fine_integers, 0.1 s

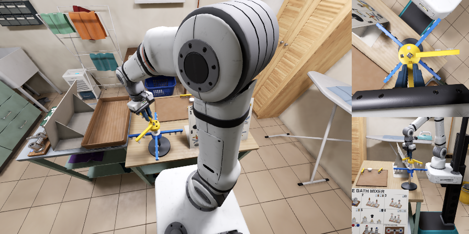R 380 214 300, -15 -15 -98, -70 71 0, 11. Base. Head -9 51. Camera -1 138 756, 62 -10 -78, -16 -99 0
37987,21436,29982,11208,-27200,1166,1085,0,0,0,-1572,8911

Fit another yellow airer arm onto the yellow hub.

38002,21454,29057,11255,-27155,1228,0,-9,1,0,-1550,8907
